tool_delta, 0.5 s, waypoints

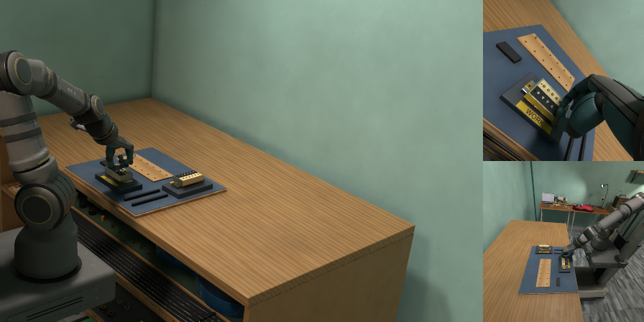R -242 785 1749, 0 100 0, 74 0 67, 0, tips 14 33 90, 16 46 92, 5 37 58. Base. Camera 843, 4 38 92, 100 -10 0

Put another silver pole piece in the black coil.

R500500507t500503499i500497498m500500500 B500500500
